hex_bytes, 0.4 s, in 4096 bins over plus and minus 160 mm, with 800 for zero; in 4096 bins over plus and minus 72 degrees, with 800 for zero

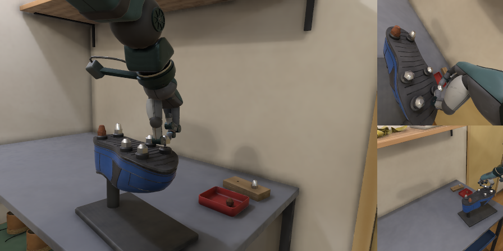R -38 129 504, 8 100 -3, 32 0 95, 6, tips 18 32 107, 18 61 108, 6 45 63. Base. Camera 328, 1 17 98, 100 -4 0

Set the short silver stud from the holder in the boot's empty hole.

806802851800800800FFF800800800800800800800800800800800800
